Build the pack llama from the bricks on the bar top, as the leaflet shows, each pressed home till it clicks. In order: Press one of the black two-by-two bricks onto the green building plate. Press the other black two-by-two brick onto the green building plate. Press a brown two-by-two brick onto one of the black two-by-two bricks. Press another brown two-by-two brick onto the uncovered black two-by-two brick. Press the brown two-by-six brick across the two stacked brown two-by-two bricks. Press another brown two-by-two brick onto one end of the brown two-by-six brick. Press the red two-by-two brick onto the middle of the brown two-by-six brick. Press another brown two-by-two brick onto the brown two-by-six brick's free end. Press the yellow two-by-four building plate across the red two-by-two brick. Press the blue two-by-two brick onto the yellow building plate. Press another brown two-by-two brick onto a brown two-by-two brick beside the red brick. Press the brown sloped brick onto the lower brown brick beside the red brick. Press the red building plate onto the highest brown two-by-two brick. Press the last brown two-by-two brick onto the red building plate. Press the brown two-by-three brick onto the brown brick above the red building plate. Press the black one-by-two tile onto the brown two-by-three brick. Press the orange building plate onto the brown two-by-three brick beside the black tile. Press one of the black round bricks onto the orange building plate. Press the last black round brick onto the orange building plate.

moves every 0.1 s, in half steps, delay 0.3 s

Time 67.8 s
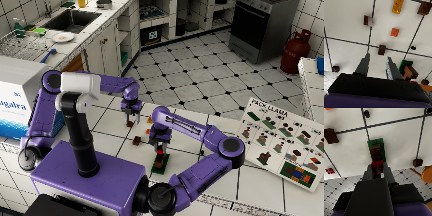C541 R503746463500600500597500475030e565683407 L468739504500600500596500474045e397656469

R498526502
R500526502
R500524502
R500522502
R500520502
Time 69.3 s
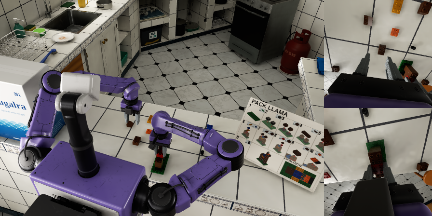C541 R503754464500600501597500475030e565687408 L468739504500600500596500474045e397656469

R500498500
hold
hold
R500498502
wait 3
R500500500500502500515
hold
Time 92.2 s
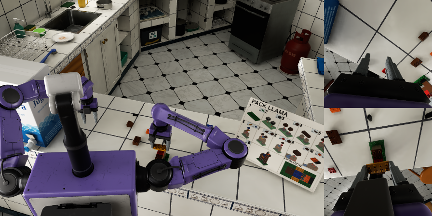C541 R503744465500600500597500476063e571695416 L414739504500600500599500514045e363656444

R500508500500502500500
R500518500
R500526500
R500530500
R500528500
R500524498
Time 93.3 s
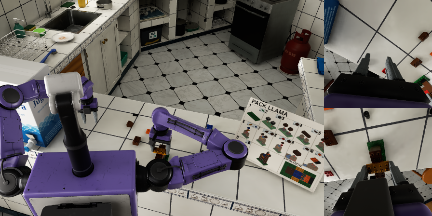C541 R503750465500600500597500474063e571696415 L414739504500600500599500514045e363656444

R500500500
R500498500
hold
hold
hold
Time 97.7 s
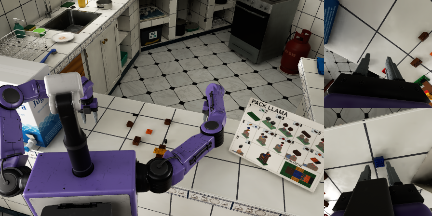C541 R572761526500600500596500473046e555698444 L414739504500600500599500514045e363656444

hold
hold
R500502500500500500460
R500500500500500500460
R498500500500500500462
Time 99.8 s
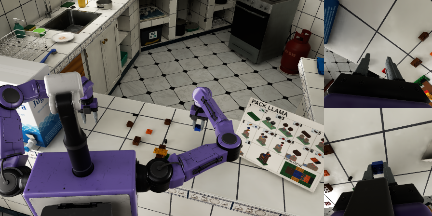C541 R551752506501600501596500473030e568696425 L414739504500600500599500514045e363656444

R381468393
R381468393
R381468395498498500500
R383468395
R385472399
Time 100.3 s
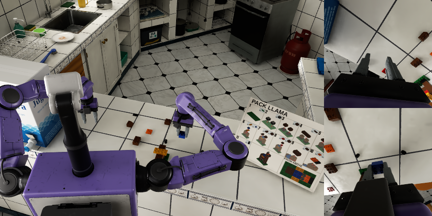C541 R529745487500600501596500474030e571696415 L414739504500600500599500514045e363656444

R403484413
R426494432
R453502457
hold
hold
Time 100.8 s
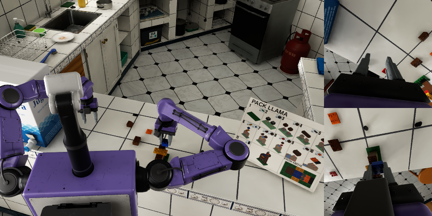C541 R508740468501600501597499474030e571695414 L414739504500600500599500514045e363656444

hold
hold
R498510500
R498518500
R498528500
R500530500
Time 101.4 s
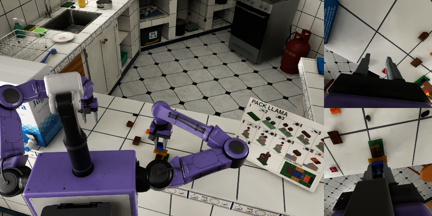C541 R504741465500600500597500474030e571694415 L414739504500600500599500514045e362656444

R500528500500498500500
R500524498
R500522498
R500522500
R500524500
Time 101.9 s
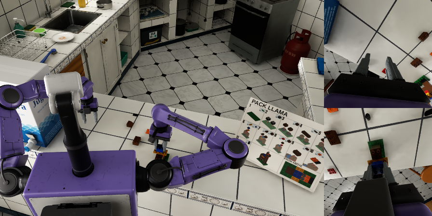C541 R503745465500600500597500475030e571695415 L414739504500600500599500514045e362656444

hold
R500516500
R500508500
hold
R500506500
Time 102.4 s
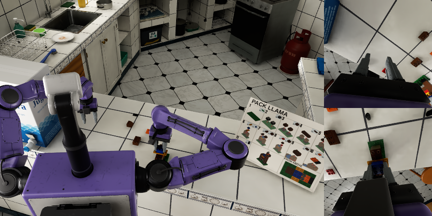C541 R503746465500600501597500475030e571695415 L414739504500600500599500514045e362656444

hold
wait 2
R500502500
R502500502
hold
R502502502
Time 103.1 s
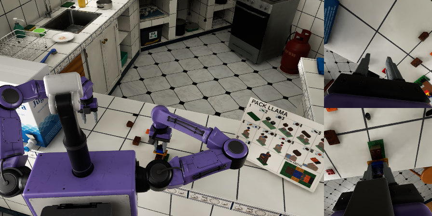C541 R503746465501600501597499475030e571695415 L414739504500600500599500514045e362656444

R500504500
R500508500
R500514498
R500520498
R500522498
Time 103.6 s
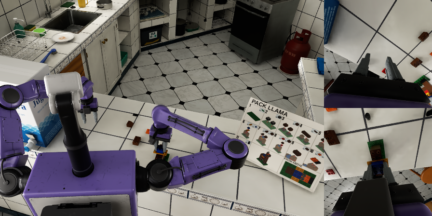C541 R504746465500600500597500475030e571695415 L414739504500600500599500514045e362656444

R500516500
R500508498
R500500500
R500498498
hold
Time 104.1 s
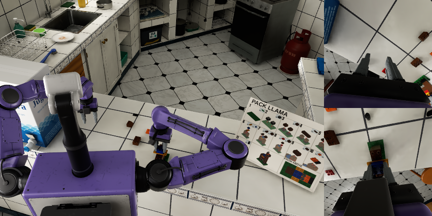C541 R504747465501600501597500475030e571695415 L414739504500600500599500514045e362656444

hold
hold
hold
hold
R500500502500500500515
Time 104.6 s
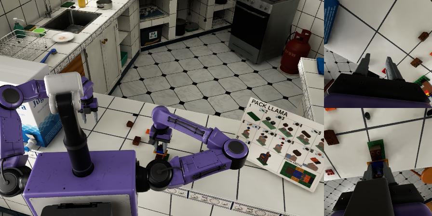C541 R504747465500600500597500475030e571695415 L414739504500600500599500514045e362656444

hold
hold
hold
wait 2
R500482500
R500464502500500500513
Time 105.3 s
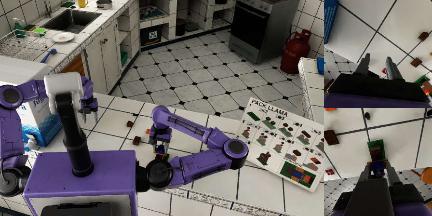C541 R504747465500600500597500475045e571695415 L414739504500600500599500514045e362656444

R503456522e494494517
R506462548
R510486581
R515508609500502500500
R517528627
R520538637
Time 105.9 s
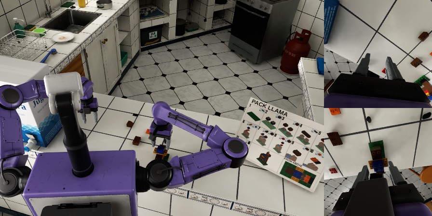C541 R504742467500600500597500475058e571694417 L414739504500600500599500514045e362656444

R520542639
R520544639502502500500e457506576
R520544639
R521544641
R521546641
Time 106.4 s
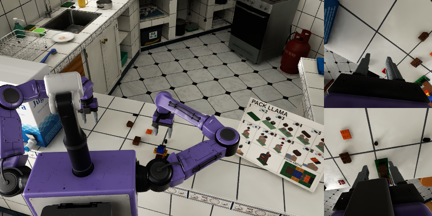C541 R507745489500600499597500474058e565692429 L414739504500600500599500514045e362656444

R521544641e429518581
R520544637e421524582
R517542631502502500500e414528577
R515536611e421526562
R512528585
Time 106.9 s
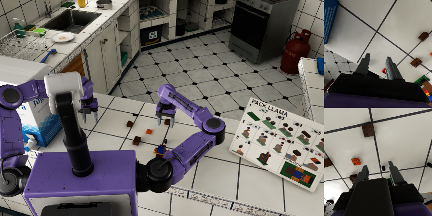C541 R511754515500600499596500474058e554693444 L414739504500600500599500514045e362656444

R508516553
R506508530
hold
hold
hold
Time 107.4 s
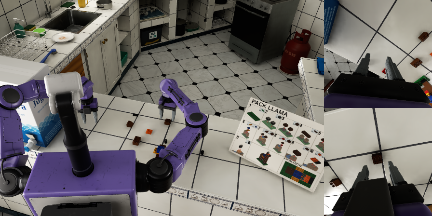C541 R513760535500600499596500473058e540698456 L414739504500600500599500514045e363657444

hold
R500518502500500500488
R502536502
R502552502
R502554502
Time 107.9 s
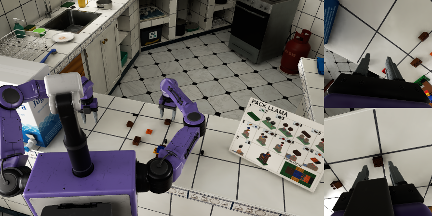C541 R514761537500600500596500473058e539698457 L414739504500600500599500514045e363657444

R500542502
R500524500
hold
R500502498502500500460
R500500498502500500460
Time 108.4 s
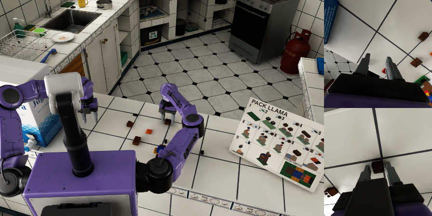C541 R514769537500600499596500473046e538701458 L414739504500600500599500514045e362657444

R500500500500500500469
R500500500500500500500
hold
hold
R500480500
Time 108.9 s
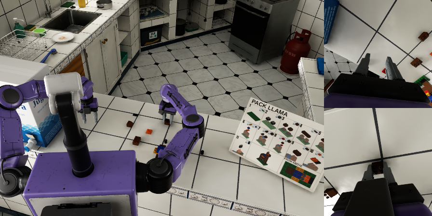C541 R514769537500600500596500473030e538701458 L414739504500600500599500514045e362657444

R500458496e509486495
R498432480e526472483
R495418456e547466468
R491420421e570462447
R487428391e581464436
R485440369498498500500e587470421
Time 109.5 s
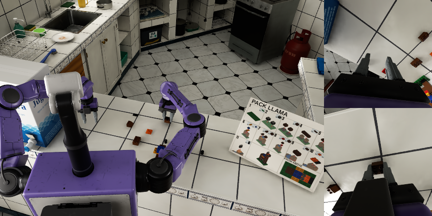C541 R514765537500600500596500473030e539700457 L414739504500600500599500514045e362656444

R481448357e583474416
R480452351e575480415
R480454349498498500500e567490416
R480454349
R480454349498498500500
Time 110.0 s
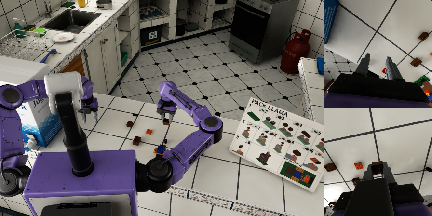C541 R511751516500600501596500473030e554693445 L414739504500600500599500514045e363656444

R480456351
R481460355496498500500
R483472377
R487486405
R491498441
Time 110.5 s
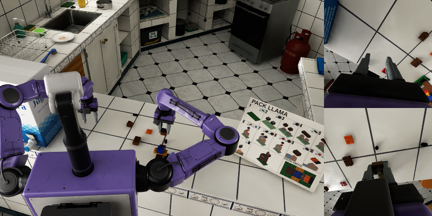C541 R508742488500600502597500474030e565691429 L414739504500600500599500514045e362656444

R496502468
hold
hold
hold
hold
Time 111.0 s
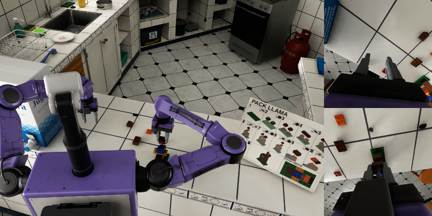C541 R506740473500600500597500475030e570692419 L414739504500600500599500514045e362656444

R500506500
R500516500500498500500
R498530500
R498538500
R500538498
R500532498
R500524496
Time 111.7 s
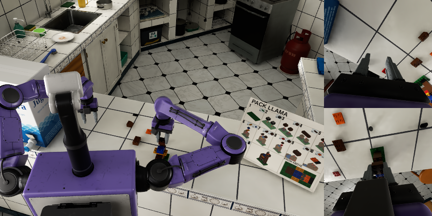C541 R506741473500600500597500475030e570693419 L414739504500600500599500514045e362656444

R500520498
R500520498
R500522500
R500522500
hold
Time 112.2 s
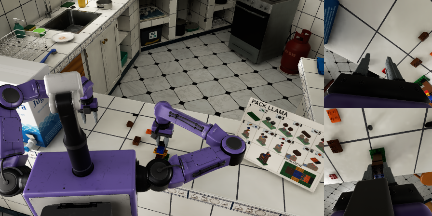C541 R506748473500600500597500476030e570694419 L414739504500600500599500514045e362656444

R500508500
R500500500
R500498500
hold
hold
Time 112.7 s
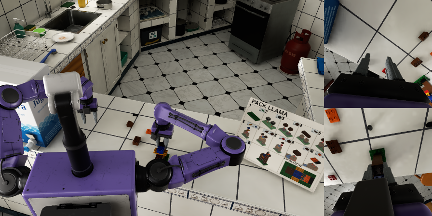C541 R506749473500600500597500476030e570694419 L414739504500600500599500514045e362656444

hold
hold
R500498498500500500515
hold
hold
R500500500
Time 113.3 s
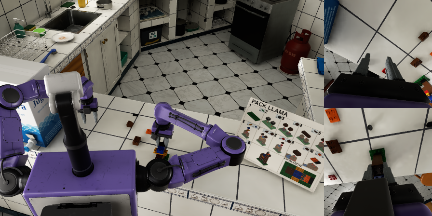C541 R506749473500600500597500476030e570694419 L414739504500600500599500514045e363656444

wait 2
R498480500
R496460500500500500513
R478446501e492488519
R456448499500498500500
R417470498500494500500
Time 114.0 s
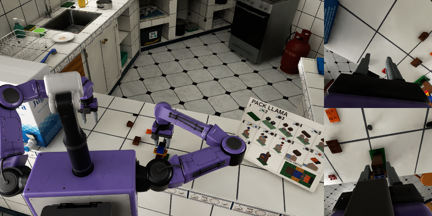C541 R506748473500600500597500476045e570694419 L414739504500600500599500514045e362656444

R385494497500490500500
R363514498500488500500
R353524497500486500500e415468617
R349530498500486500500e401478618
R346532496500486500500e393484613
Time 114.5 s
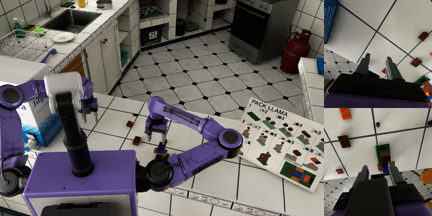C541 R496741472500600500597500478058e566690427 L414739504500600500599500514045e363656444

R346532496500486502500e380492607
R346532496500486502500e376494595
R346532496500484502500e365502586
R344532496500484502500e362504575
R345532498502484502500e358510563
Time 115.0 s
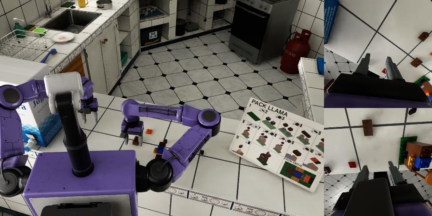C541 R471745472501600500599499486058e548685448 L414739504500600500599500514045e363656444

R347532498502486502500e353514552
R349532498502486502500e354520539
R353530497500486502500e360526529
R375528497500488504500
R401522498500490504500
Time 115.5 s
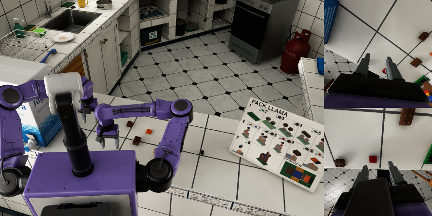C541 R443751472501600499600499495058e522685463 L414739504500600500599500514045e363657444

R437514499
hold
hold
hold
R500500500
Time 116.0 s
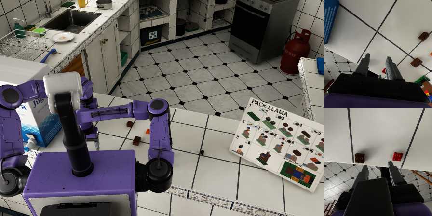C541 R417756471501600499600499503058e500689466 L414739504500600500599500514045e363656444

hold
B500500499
B500500490
B500500474
L504500500 B500500454
R506500501 B500500439
